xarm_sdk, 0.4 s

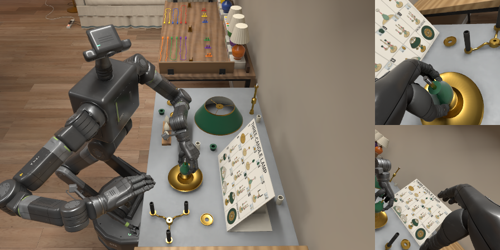R 328 -373 341, 35 54 -77, 42 64 64, 96, tips 15 -12 123, 21 106 124, 4 106 125, -13 107 122, -28 104 102. L 375 -34 83, -11 -24 -97, -92 39 0, 43, tips 15 -17 125, 23 -75 126, 6 -75 125, -10 -43 55, -22 -41 51. Base. Camera 681 -864 1197, -24 69 -69, 94 33 0
right.set_servo_cartesian([327.9, -372.5, 341.2, 140.1, 0.0, 146.9])
right.set_gripper_position(850)
right.move_thumb(14.9, -12.0, 123.1)
right.move_index(21.1, 105.6, 124.2)
right.move_middle(4.0, 106.3, 125.3)
right.move_ring(-12.5, 106.7, 121.6)
right.move_little(-28.2, 104.4, 102.2)
left.set_servo_cartesian([375.2, -33.5, 83.3, 179.7, -15.1, -113.0])
left.set_gripper_position(383)
left.move_thumb(14.9, -17.0, 124.5)
left.move_index(23.4, -75.1, 125.6)
left.move_middle(6.0, -75.3, 125.4)
left.move_ring(-10.1, -43.3, 55.5)
left.move_little(-21.8, -41.4, 50.9)
base.move(0.0, 0.0, 0.0)

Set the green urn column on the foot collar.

right.set_servo_cartesian([327.6, -372.6, 341.3, 140.1, 0.0, 146.9])
left.set_servo_cartesian([375.0, -33.6, 75.6, 179.7, -15.1, -113.0])
left.set_gripper_position(253)
left.move_thumb(16.2, -37.9, 120.4)
left.move_index(22.5, -64.8, 124.1)
left.move_middle(5.5, -65.0, 122.8)
left.move_ring(-10.2, -43.7, 55.3)
left.move_little(-21.4, -41.4, 50.9)
base.move(0.1, 0.0, 0.0)
